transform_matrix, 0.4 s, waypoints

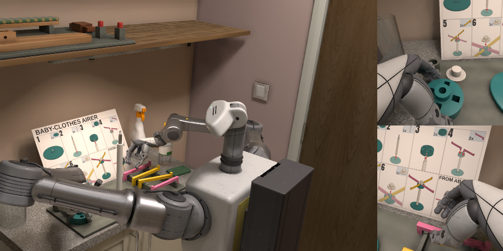R 657 -237 87, 10 49 -87, 99 -8 6, 34, tips 15 26 134, 26 75 135, 6 76 136, -11 43 72. L 577 126 35, 10 -52 -85, -98 -19 0, 75, tips 11 -5 134, 26 -96 135, 7 -96 135, -11 -44 68. Base. Camera -482 1005 922, 53 -77 -36, -80 -59 8
right matrix: 0.041 0.995 0.096 0.657 0.866 -0.083 0.492 -0.237 0.498 0.063 -0.865 0.087; gripper: 0.034; thumb: 0.015 0.026 0.134; index: 0.026 0.075 0.135; middle: 0.006 0.076 0.136; ring: -0.011 0.043 0.072
left matrix: 0.159 -0.982 0.102 0.577 -0.834 -0.189 -0.519 0.126 0.529 -0.002 -0.849 0.035; gripper: 0.075; thumb: 0.011 -0.005 0.134; index: 0.026 -0.096 0.135; middle: 0.007 -0.096 0.135; ring: -0.011 -0.044 0.068
base: 0.000 0.000 0.000

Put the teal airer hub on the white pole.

right matrix: 0.036 0.995 0.089 0.657 0.864 -0.076 0.498 -0.237 0.502 0.059 -0.863 0.087
left matrix: 0.148 -0.984 0.096 0.583 -0.840 -0.176 -0.513 0.118 0.522 -0.005 -0.853 0.095; gripper: 0.060; thumb: 0.012 -0.032 0.132; index: 0.025 -0.081 0.135; middle: 0.007 -0.082 0.134; ring: -0.011 -0.045 0.063
